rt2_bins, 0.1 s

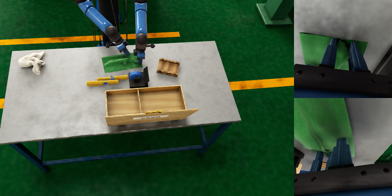R 408 83 880, 19 47 -86, -98 0 -22, 0. L 474 157 876, 0 -1 -100, 100 0 0, 28. Base. Camera 1534 -88 2312, -46 15 -88, 18 98 8

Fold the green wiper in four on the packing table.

0 128 128 128 128 128 128 254 128 128 128 128 128 128 206 128 128 128
